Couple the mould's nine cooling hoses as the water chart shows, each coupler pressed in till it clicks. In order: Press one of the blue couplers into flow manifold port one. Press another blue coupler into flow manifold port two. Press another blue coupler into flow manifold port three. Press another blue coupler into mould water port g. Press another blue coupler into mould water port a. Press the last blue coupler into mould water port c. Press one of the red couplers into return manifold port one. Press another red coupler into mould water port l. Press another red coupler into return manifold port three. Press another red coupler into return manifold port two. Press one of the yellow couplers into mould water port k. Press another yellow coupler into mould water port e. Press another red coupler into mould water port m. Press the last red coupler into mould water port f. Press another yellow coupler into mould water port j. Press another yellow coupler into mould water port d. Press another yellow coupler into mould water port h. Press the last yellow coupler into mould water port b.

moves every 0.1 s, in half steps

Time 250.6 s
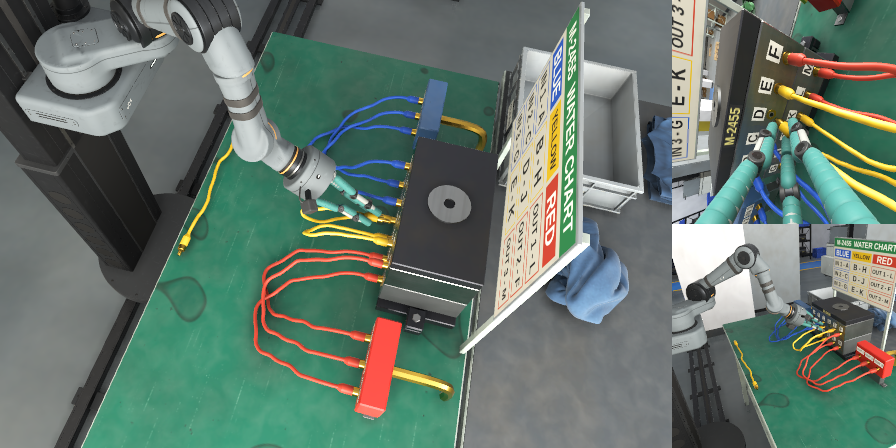C561 R533731384580557482452541422021e457635415

R511500498500502500500
R515500498
R517500497498502501500
R517498497
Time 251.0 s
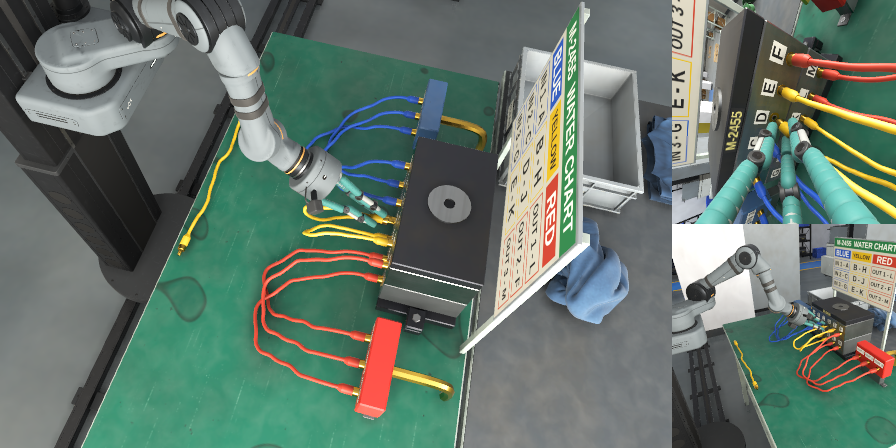C561 R536730383579558480451541423021e459635416

R515500498
R512500497
R510500496
R508498497
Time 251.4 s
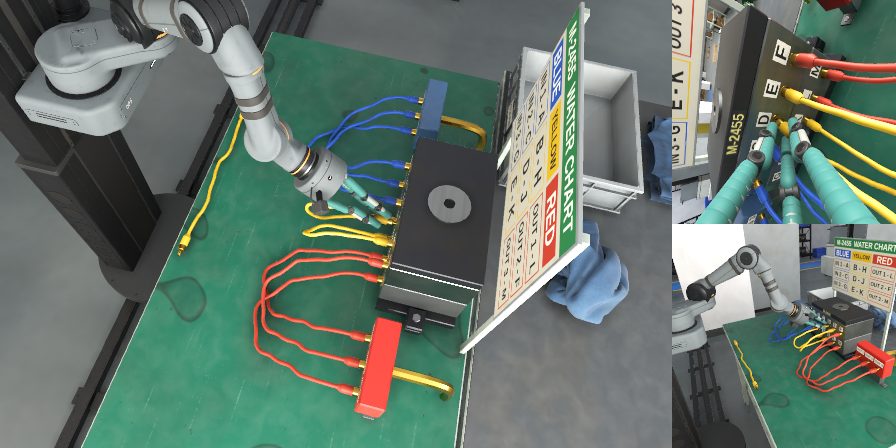C561 R538731383579558480451541423021e460636416

R508498497
R508498497
R508498497
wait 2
R512498497
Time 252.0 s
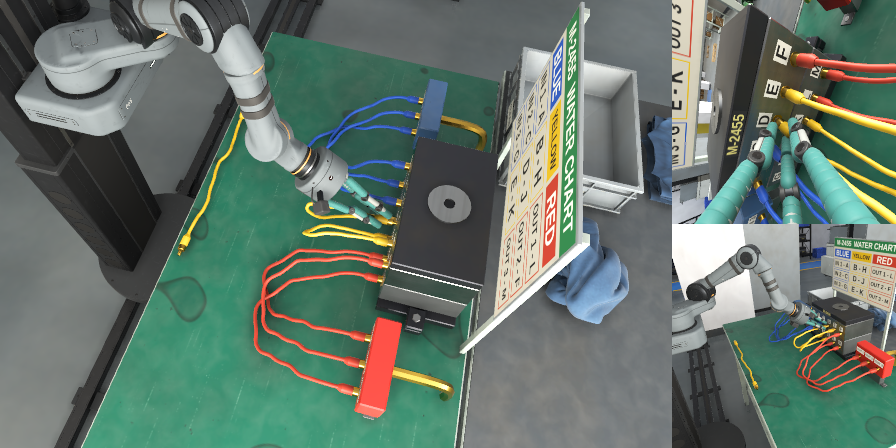C561 R539731383579558480451540423021e460636416

R518498496
R525496494499498498500
R525496494
R529496494
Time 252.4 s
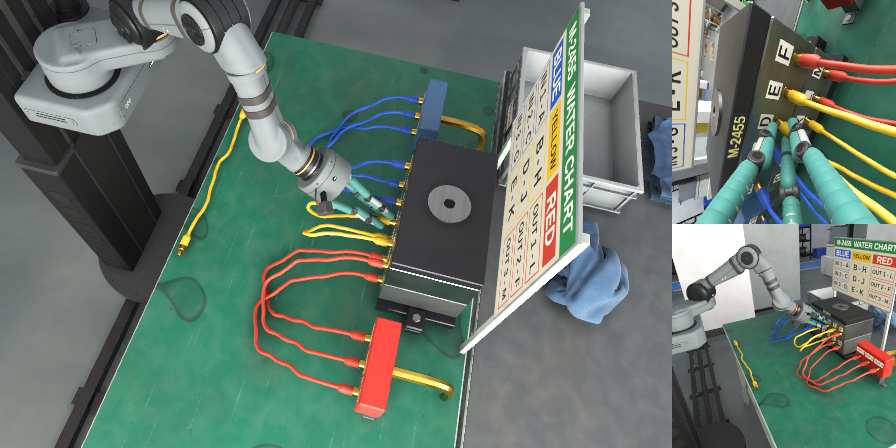C561 R540730382578560481450540423021e462636416

R532496494
R527496495
R527492495499498494500
R527490495
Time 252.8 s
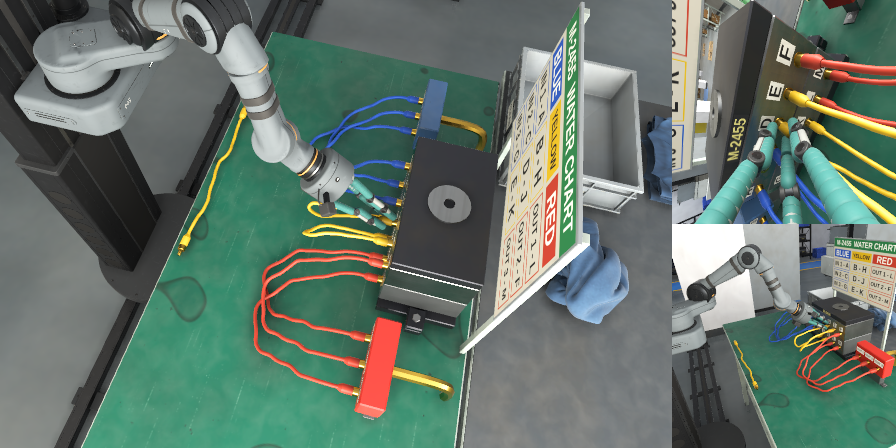C561 R541731382578560481450540423021e462636416

R526490496
R519492497
R512494500
R503496501
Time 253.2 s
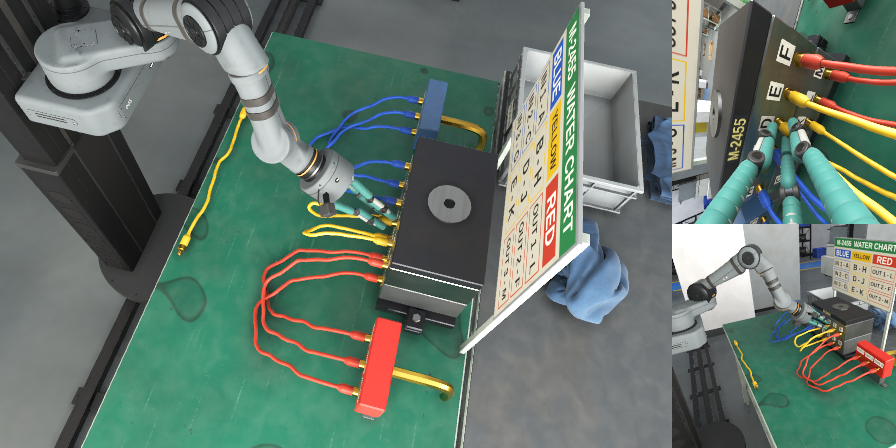C561 R541731382578560481451540423021e462636416

R497498502
R495498503
hold
hold
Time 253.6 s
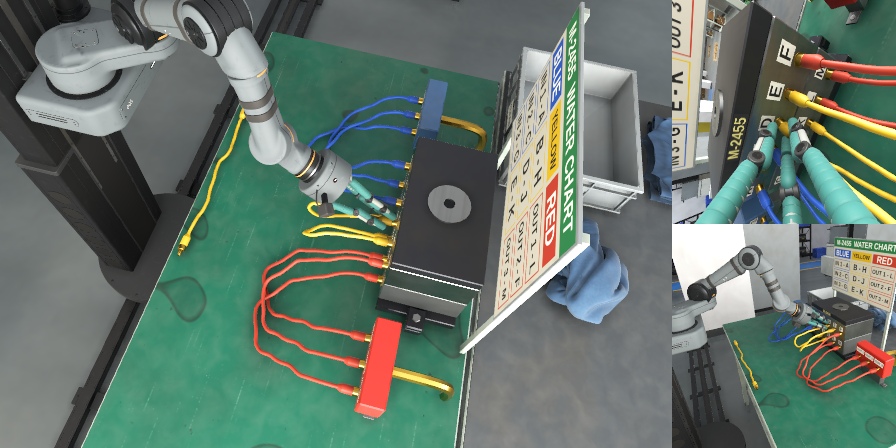C561 R541731382579558481452541423021e461636416

R495498503500500500515
hold
hold
hold
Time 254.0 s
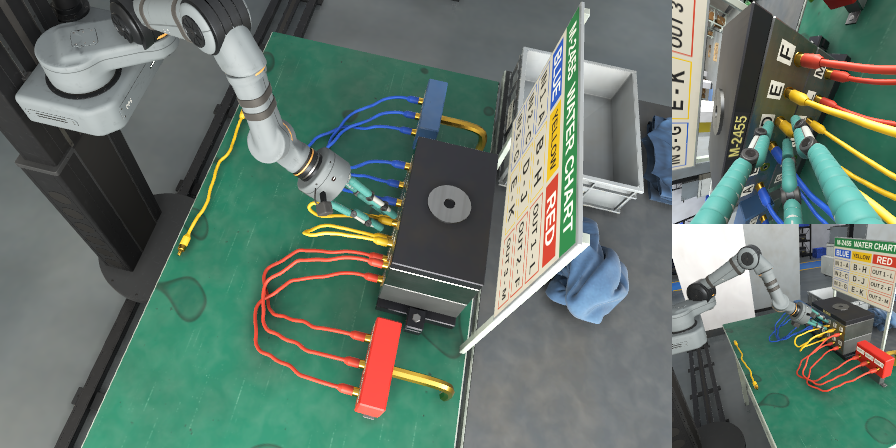C561 R540730382579558481452541423036e461636416

hold
hold
R498496501
R494492501
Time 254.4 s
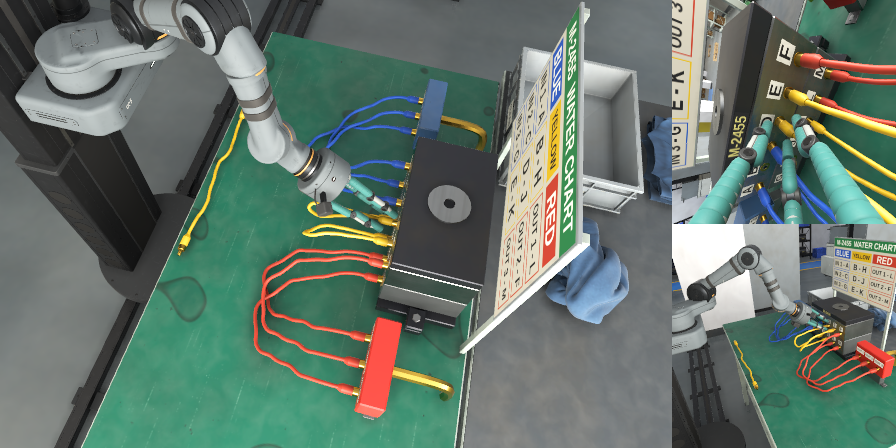C561 R540730382579558481452541423036e461636416

R485484502
R474472507
R459464509
R445462511500504500500
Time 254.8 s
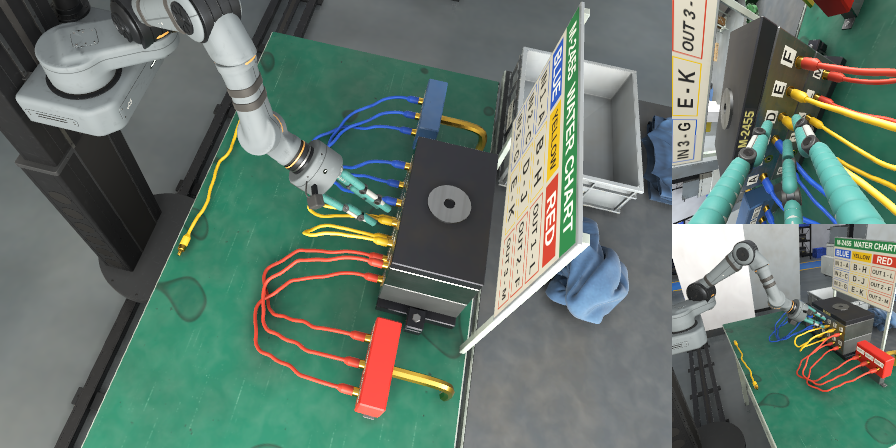C561 R534725384579558481452541423036e456630418

R435468513500512500497
R429478514500520500497
R424490515500528500500
R421498514500534500500
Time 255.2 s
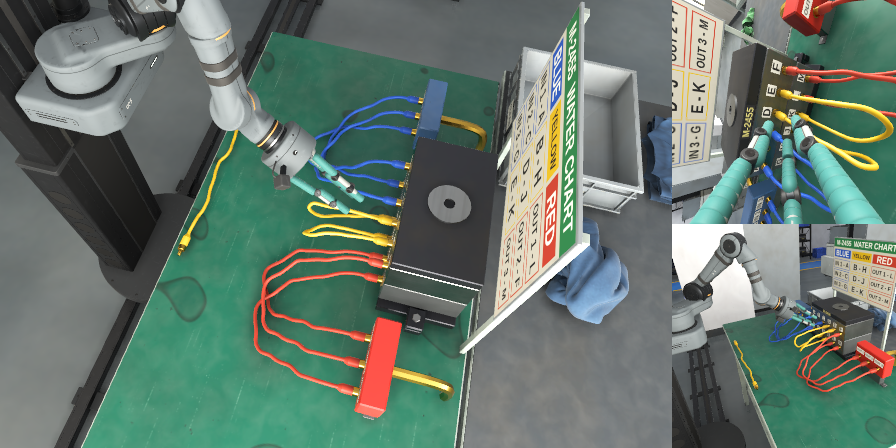C561 R519719386576557470442541430033e448623426

R420504512500538500500
R420506512500540500500
R420512512500540500500
R419518511501540502500
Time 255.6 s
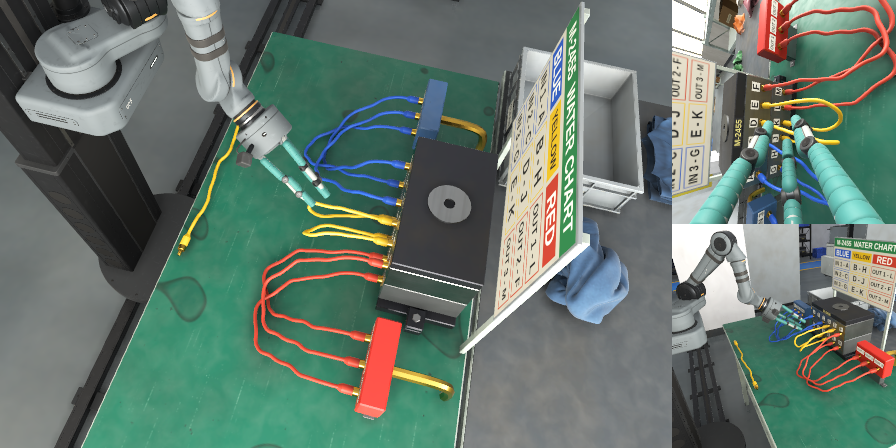C561 R502720389566557451425542449033e443622436

R418528512499540503500
R418536512499540503500
R418540512498540501500
R418540512498542501500
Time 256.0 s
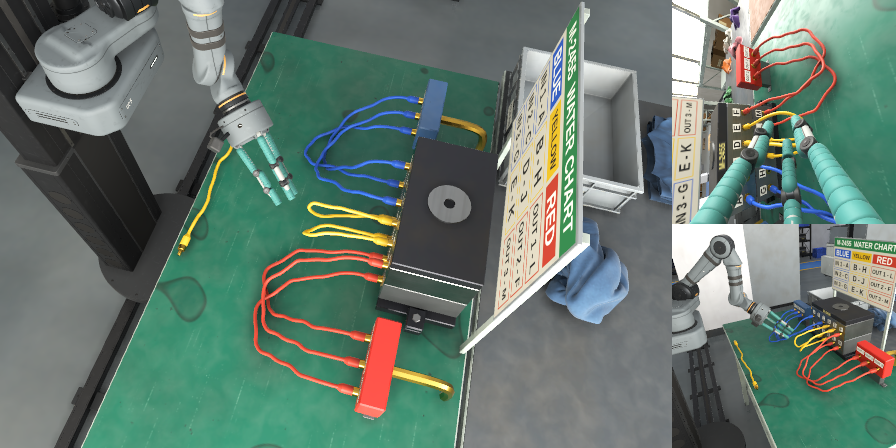C561 R485727392549557434414542471033e445626443

R418540512498542501500
R419542513501540502500
R419542513501540502500
R419540513498540501500
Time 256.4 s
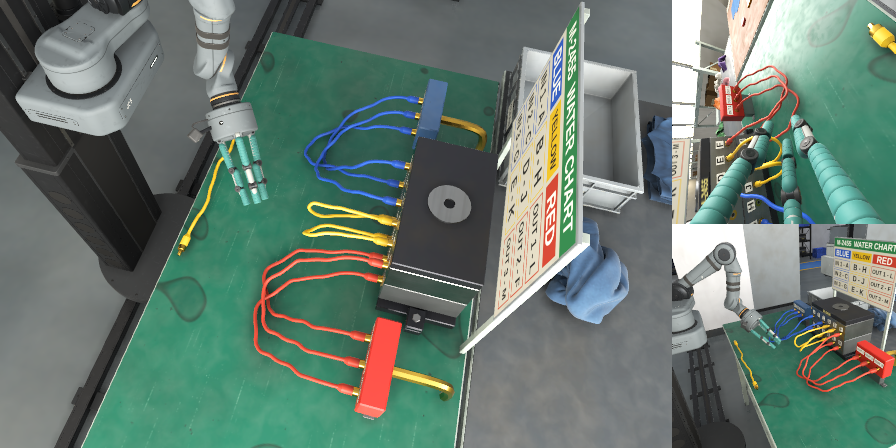C561 R468736394529558423409541497033e449634450

R419540513498540501500
R419542513498540501500
R419542513501542502500
R419540513501540502500
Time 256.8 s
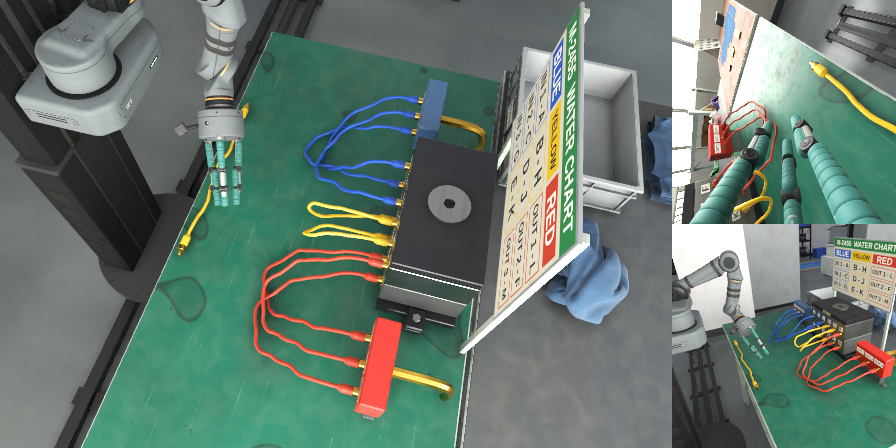C561 R450744397505557418412541523033e454644454

R422538511500538500500
R429536511500534500500
R443528510501528502500
R462520507501520502500
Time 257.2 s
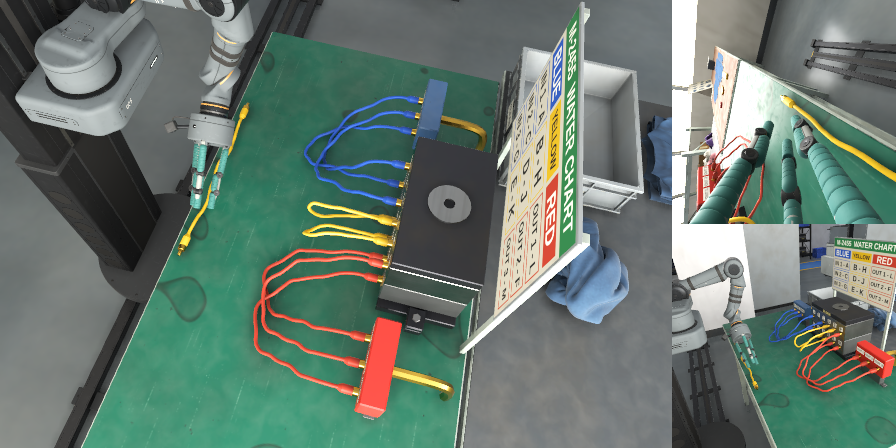C561 R435752399485557419420541544033e458652454

R479512504500512500500
hold
hold
R500498500
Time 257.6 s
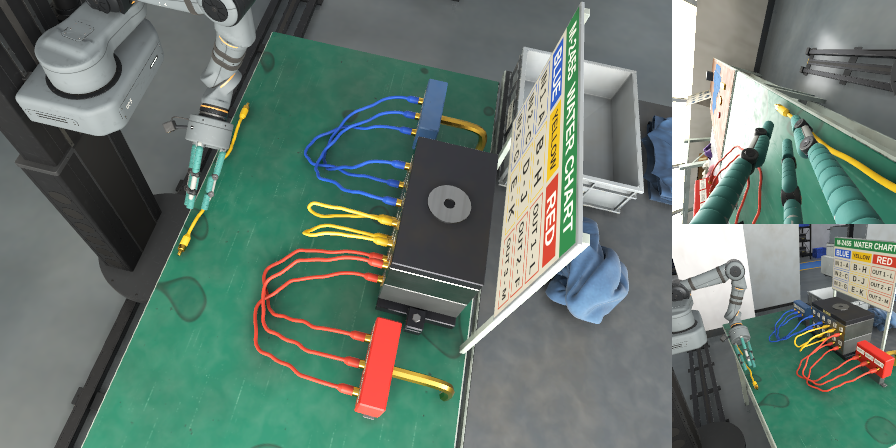C561 R433753400481557420423541548033e459654454

hold
R498500497
R496504490
R493506478
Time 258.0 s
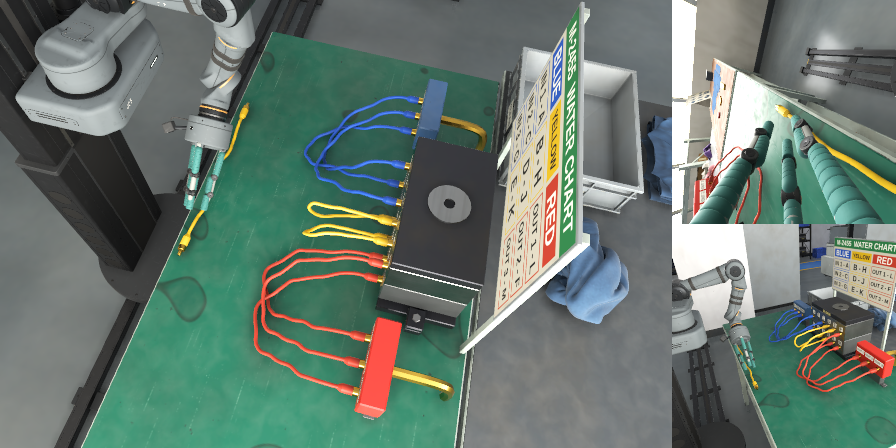C561 R432753399481557420423541548033e458654453

R492508465
R488512455500502500500
R487514449e465508456
R488516451500502500500
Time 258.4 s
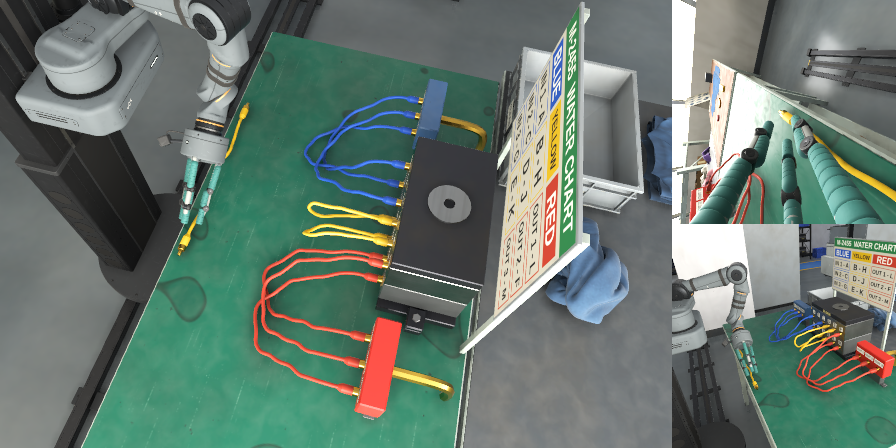C561 R430756390480557420423541549033e454656443

R488516458
R491522468
R496526479
R496524490500500500500
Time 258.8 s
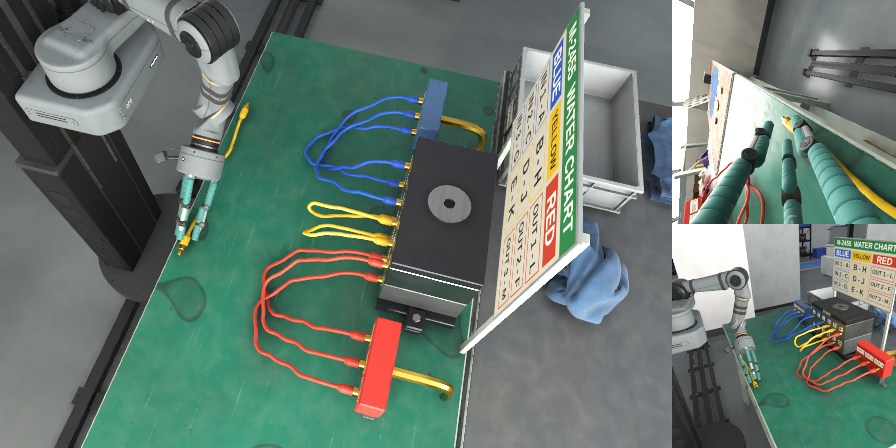C561 R428760382479557421423541549033e452660435

R498520497
R500516500
R502510499
R500510500502500499500
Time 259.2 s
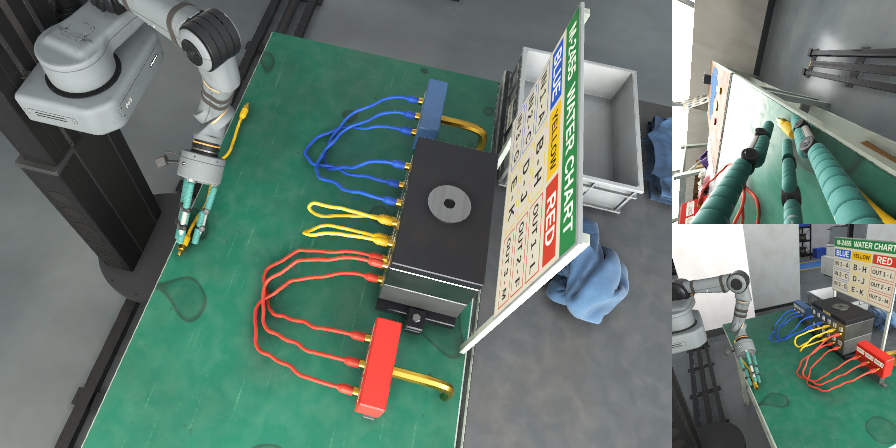C561 R428763382479556420423541549033e452663434

R500510500502500499490
R500510500502500499490
R500510500503500501490
R502508499502500499481
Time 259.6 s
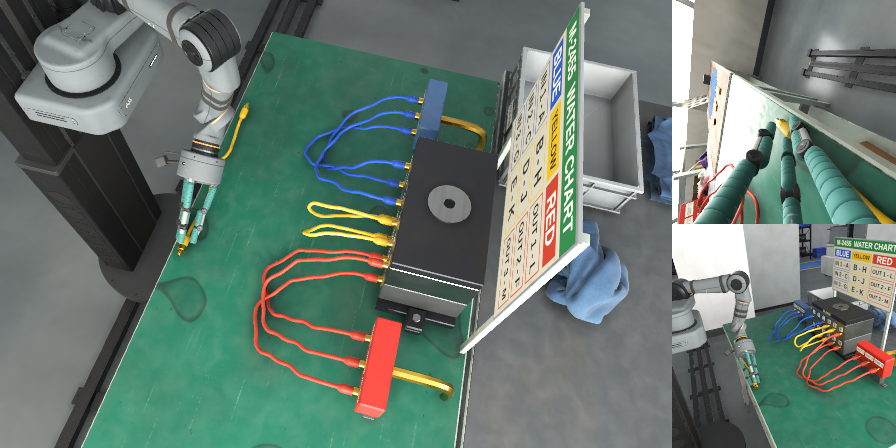C561 R428763382479557420423541549023e452664434

hold
R502504496502500499500
hold
hold
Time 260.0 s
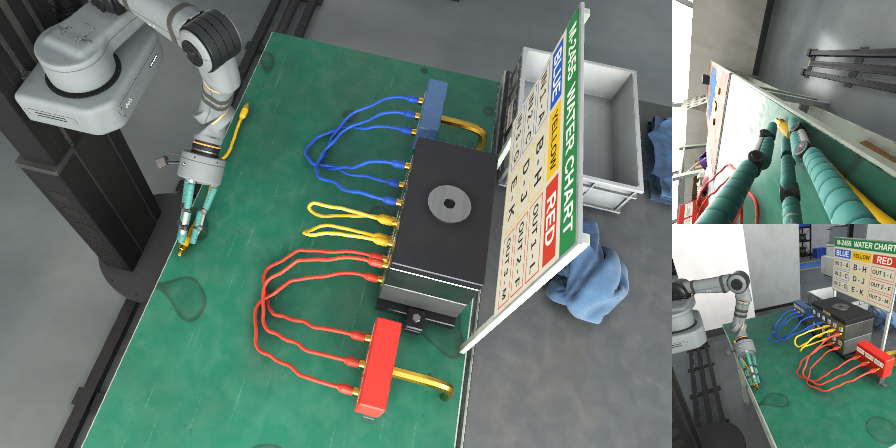C561 R428763382479557421424541550021e452664434

hold
hold
hold
hold
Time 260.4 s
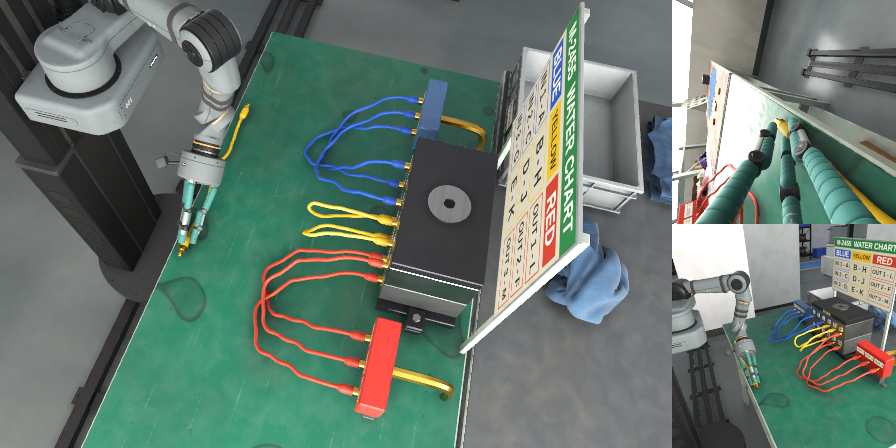C561 R428763382479557421424541550021e452664434

hold
hold
hold
R500496500
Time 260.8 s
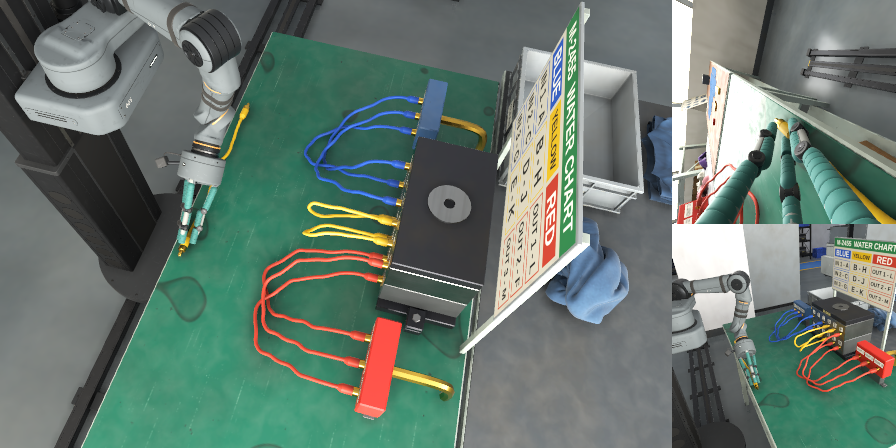C561 R428763382479557421424541550021e452664434

R503486501
R511468503500494500500
R525452506500488500500
R543442513500480500500
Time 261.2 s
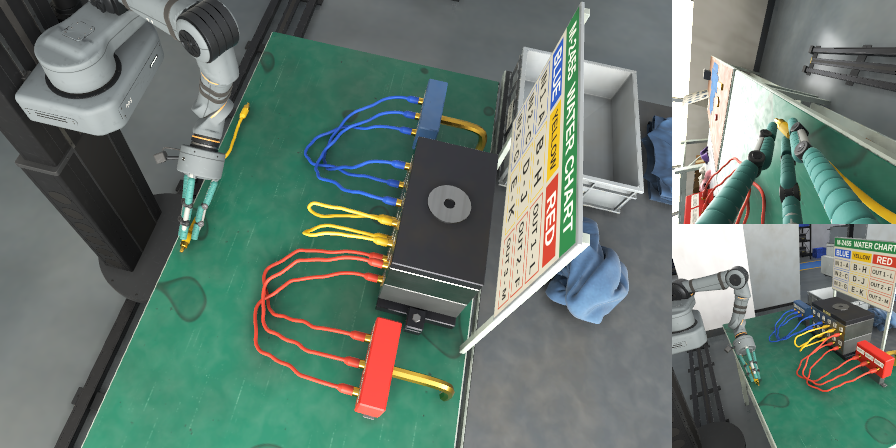C561 R431757382483558420422541547021e451657435

R561440518500474500500e493438542
R575444522498468501500e492442547
R580450523498464501500
R583456523500462500500
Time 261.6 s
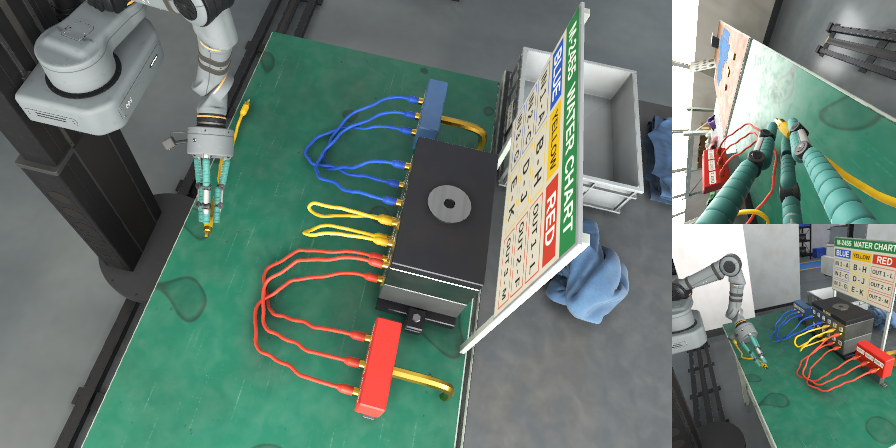C561 R446745387501557418413541527021e450644444

R585460522500460500500
R585462522499460498500e484462520
R583462523499462498500e474462526
R583460523500462500500e469460522
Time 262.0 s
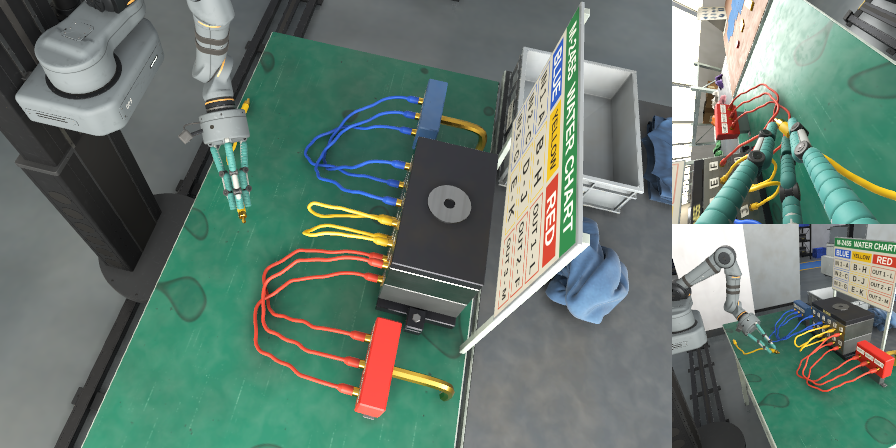C561 R464737392524557422409541502021e447636450

R584458525500460500500
R586460524502460499500e475462506
R585462522502462499500e469464507
R585460522502462499500
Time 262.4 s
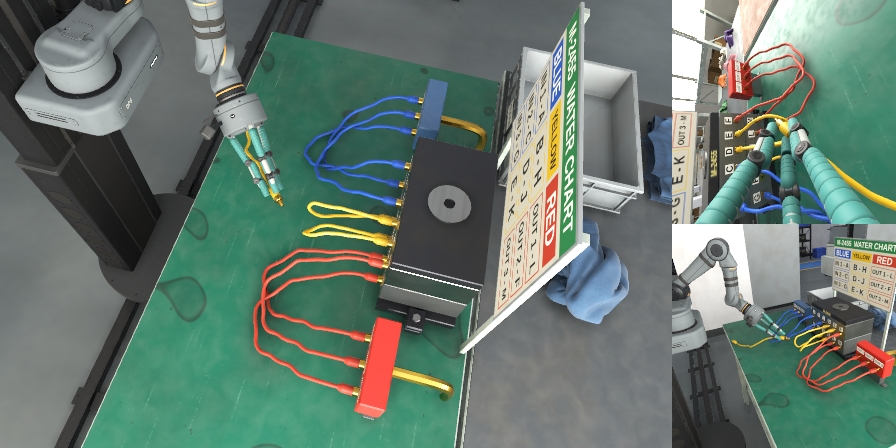C561 R482728398545557432412540476021e441627453

R583462526502460499500
R586468524499460498500
R585476522499460498500
R585488522502460499500
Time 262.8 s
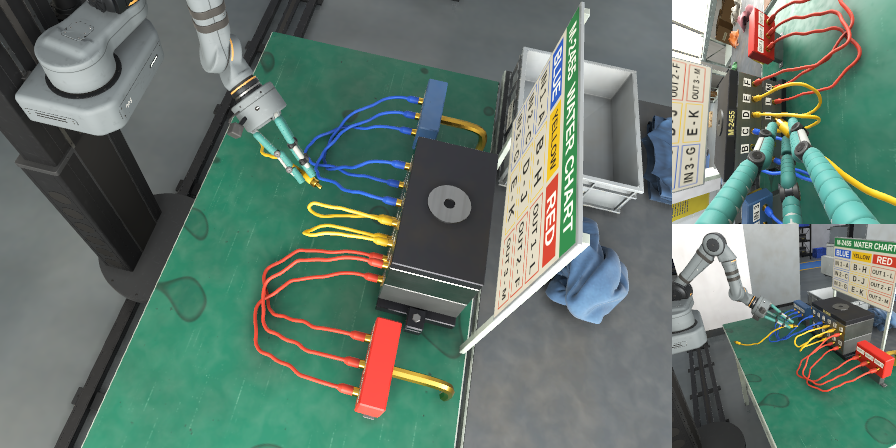C561 R500721403563557447422540451021e440622452

R583498523502462499500
R583508523502462499500
R583516523502460499500
R577524520502464499500
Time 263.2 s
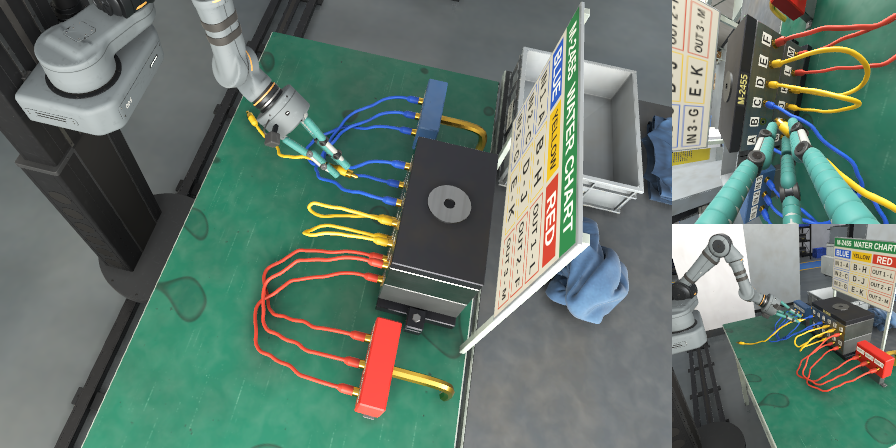C561 R518722409575557467439540432021e445625446

R566532515502470499500
R551544510502478499500
R536556505502486499500
R523564500
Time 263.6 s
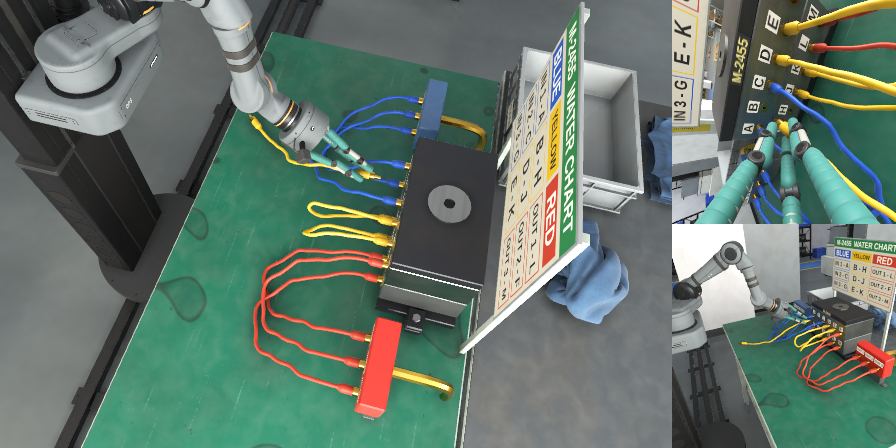C561 R530731411579558481452541423021e454634438

R518568498
R518566496
R522560493
R524548492
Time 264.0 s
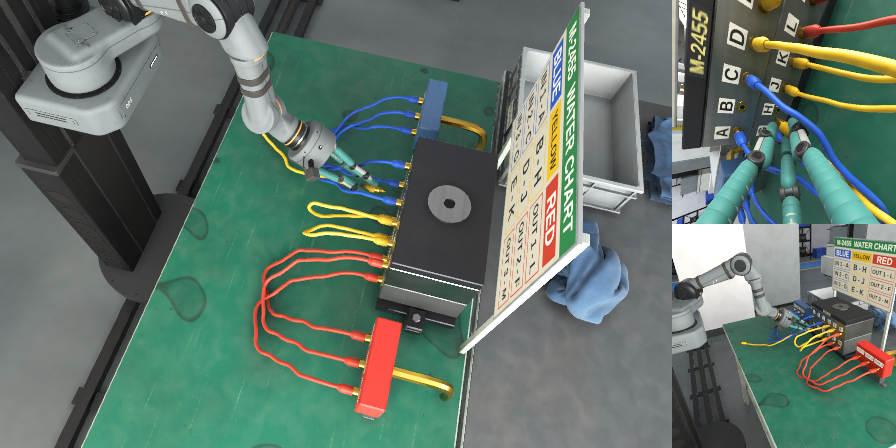C561 R534744411580557481452541422021e460646435

R524536492
R520524494
R514514496
R506506499
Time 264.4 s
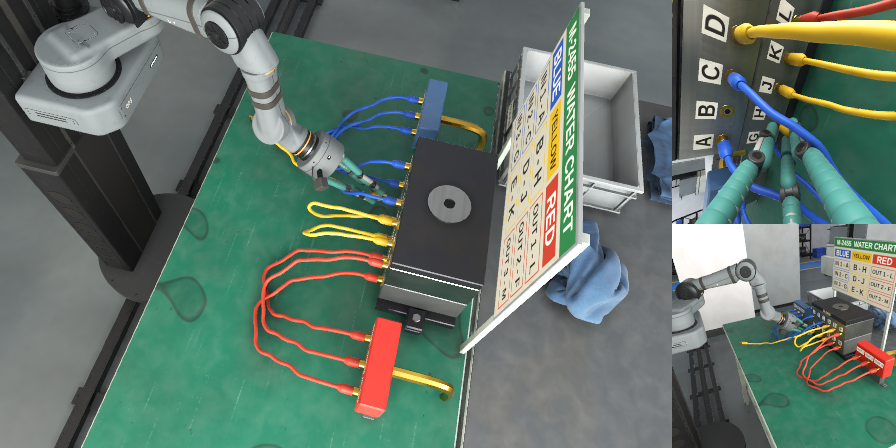C561 R539750409580557481452541422021e464652434

hold
hold
hold
hold
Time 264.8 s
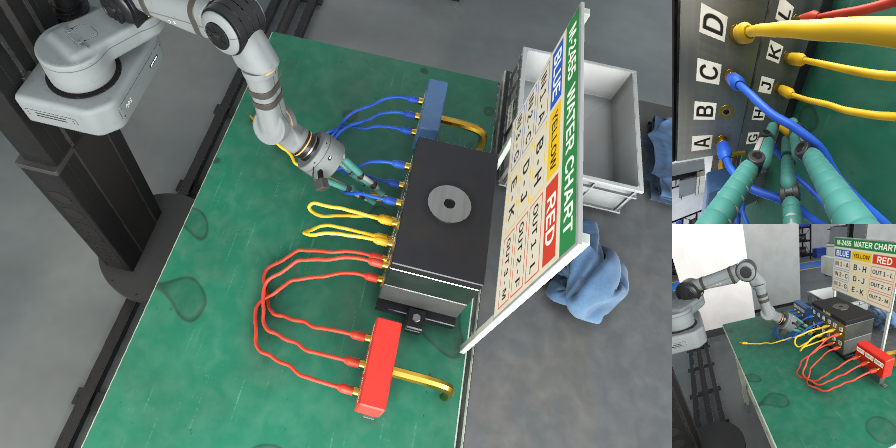C561 R539750409580557481452541423021e464653434

R506500499
R511500495
R516500495
R518500496500498500500
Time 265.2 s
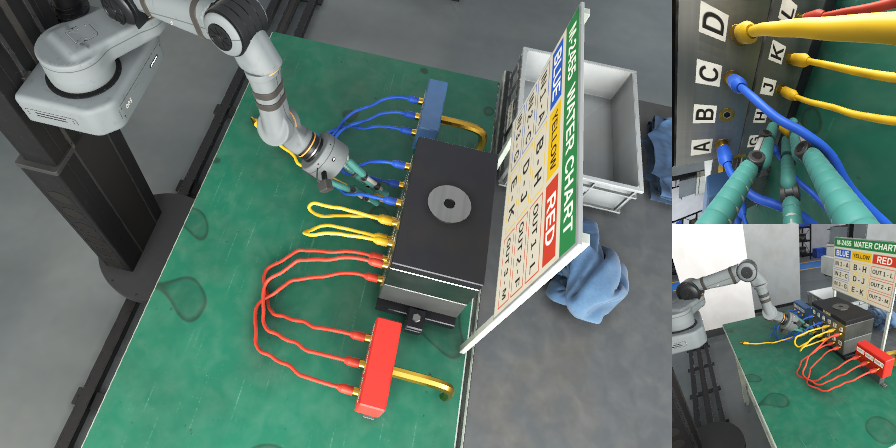C561 R541750409580557481452541423021e465653434

R517500497
R514500496
R511498495
R512498497
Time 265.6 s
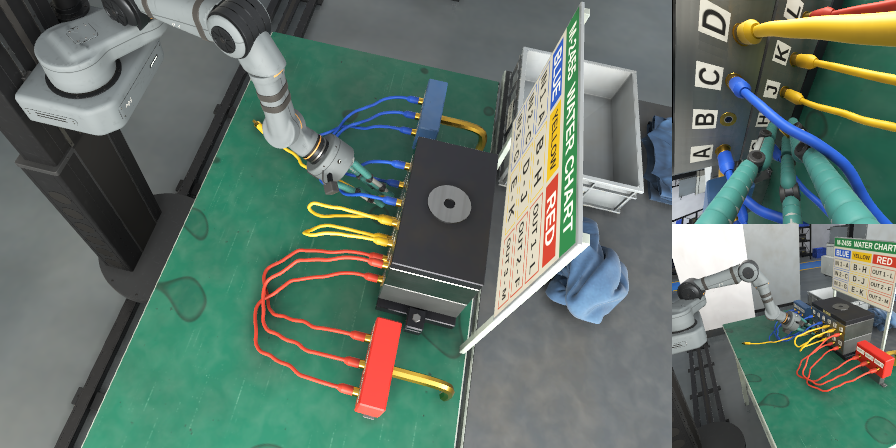C561 R544750408580558482452541422021e466654433

R512498500
hold
R509500499
hold
hold
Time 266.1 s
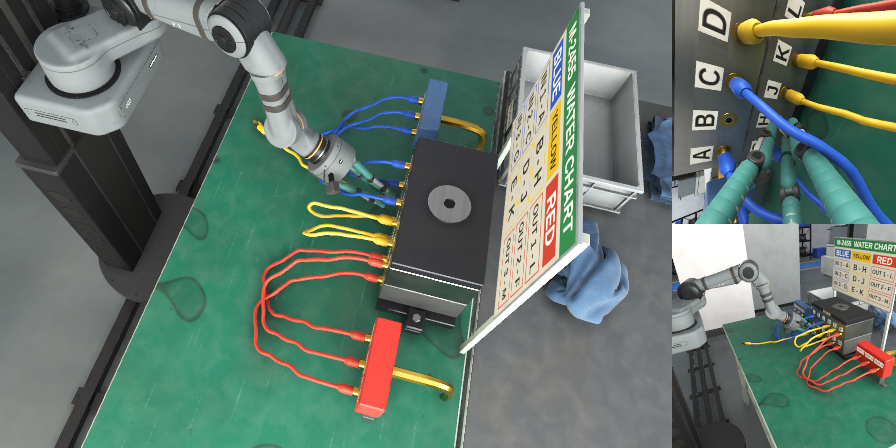C561 R545750407579558482452541422021e467654434

hold
R515498498
R521498496
R524498497
R526496496499500498500
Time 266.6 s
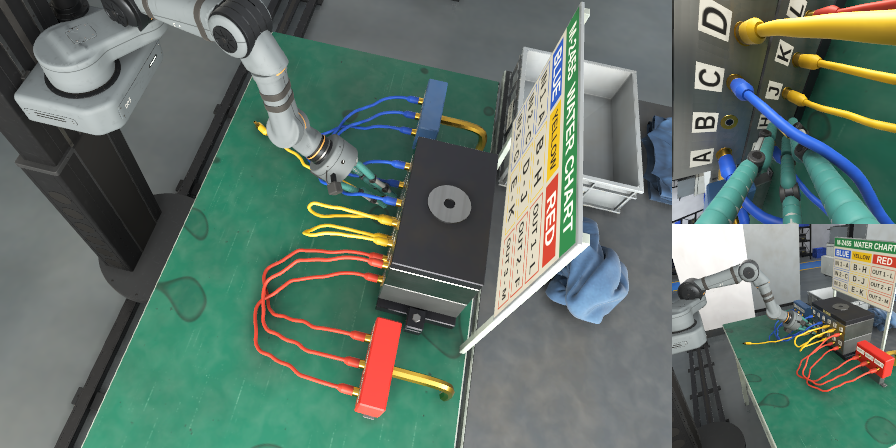C561 R546750407579558482452541423021e468654434

R530496495
R533496493
R527494495
hold
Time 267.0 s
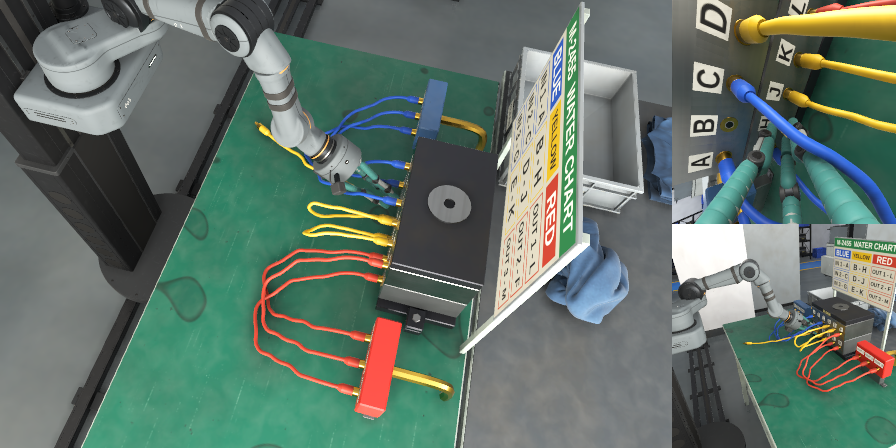C561 R547751407578560482450540423021e469653434

R527490495
hold
R521492496
R513494499
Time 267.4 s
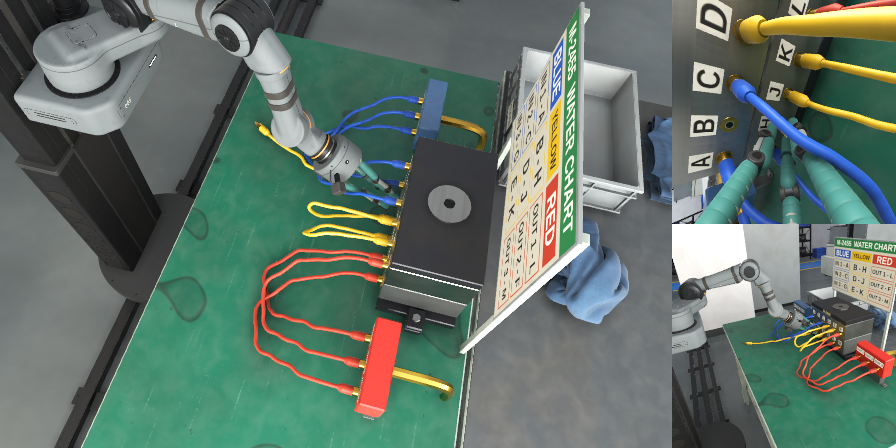C561 R547751407578560482450540423021e469653434

R504496500
R497498502
hold
R497498502
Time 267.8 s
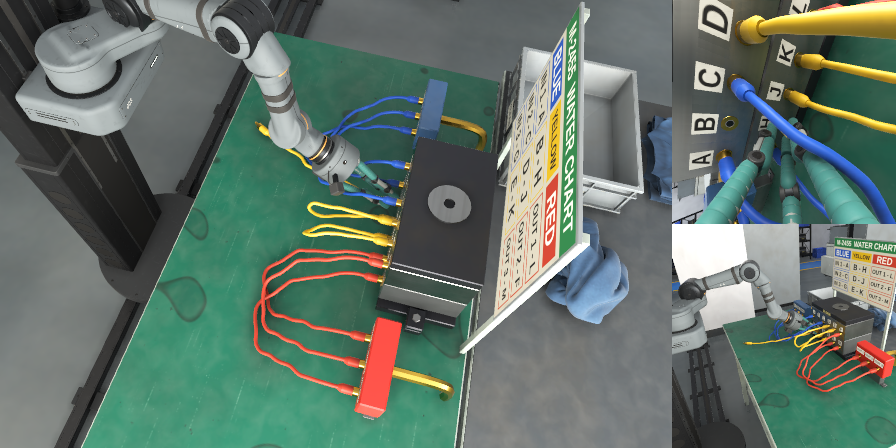C561 R547751407579558481452541422021e468654434

hold
hold
hold
hold
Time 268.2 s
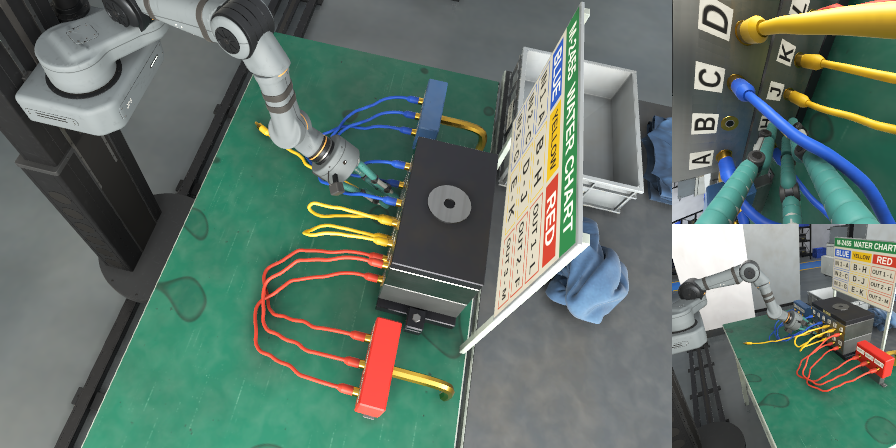C561 R547751407579558481452541422021e468654434

hold
hold
R497498502500498500515
hold
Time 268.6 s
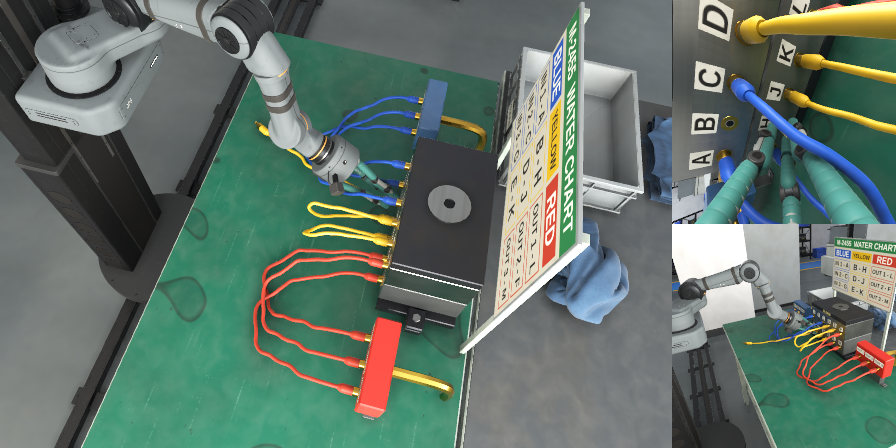C561 R547751407579558481452541422021e468654434

R497500502500500500500
hold
hold
hold
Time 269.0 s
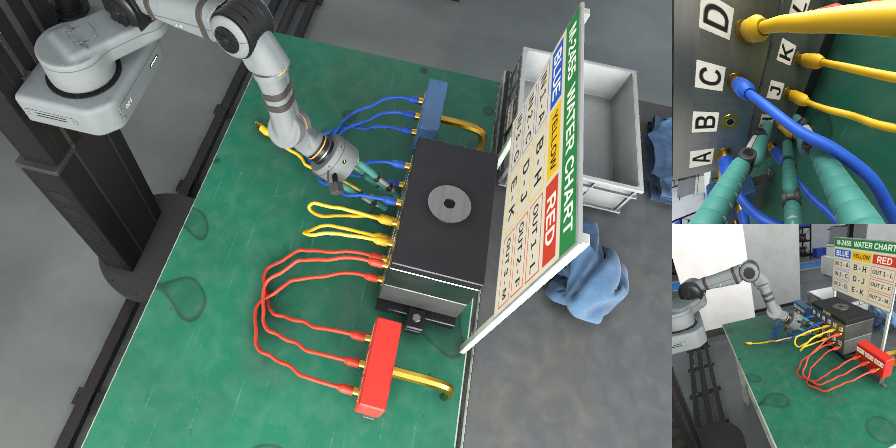C561 R547751407579558481452541422036e468654434

R496498500
R494494501
R489488502
R483480503
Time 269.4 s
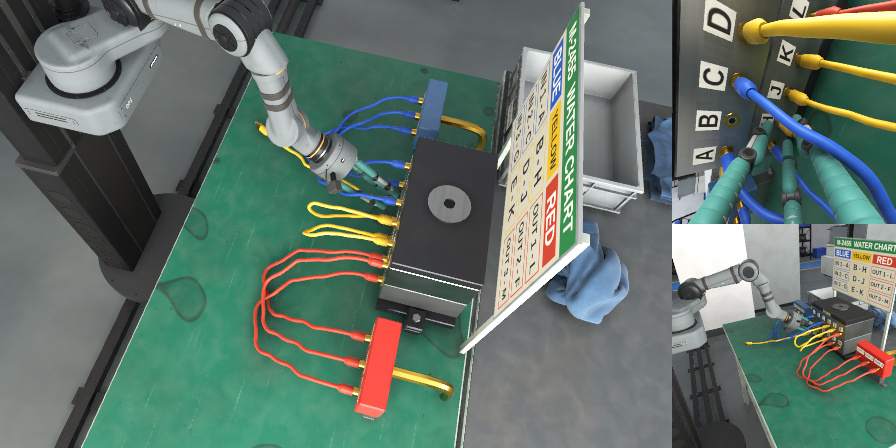C561 R545749408579558481452541422036e467653434

R473474505
R463470509
R459468509e468468509
R458470512
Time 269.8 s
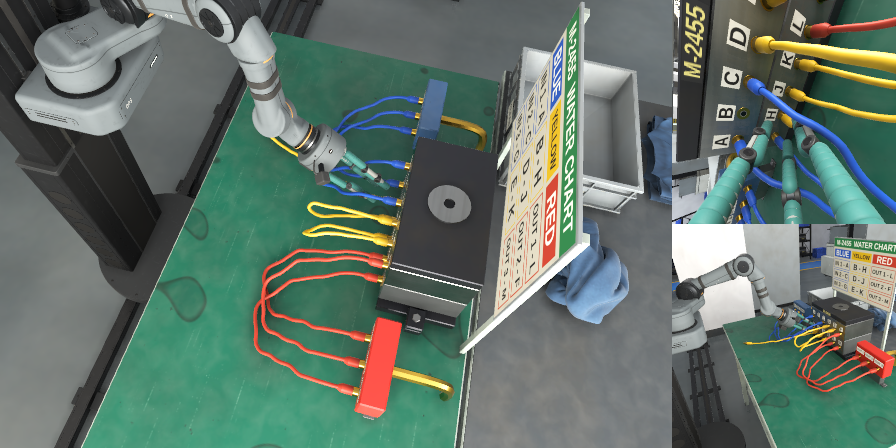C561 R538743409579558481452541422036e461646435

R463476509499500498500
R475482506
R487492501
hold
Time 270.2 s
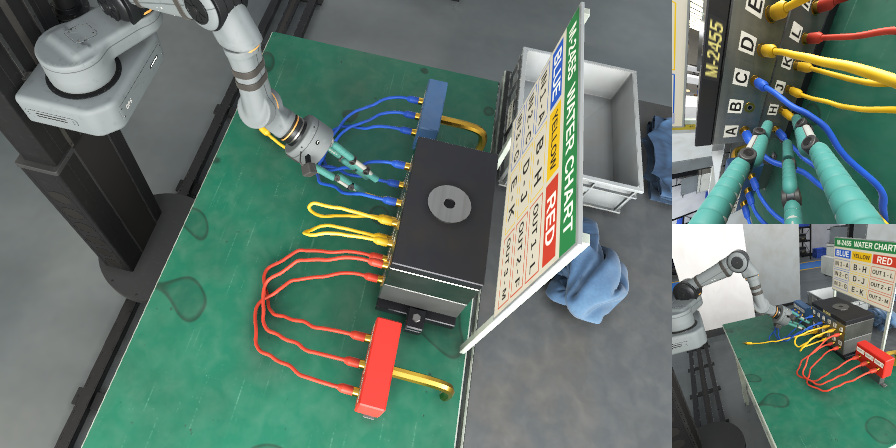C561 R532739411580557481452541422036e457641436

R500500500
hold
hold
R497490502500496500500
R493476507502490499500
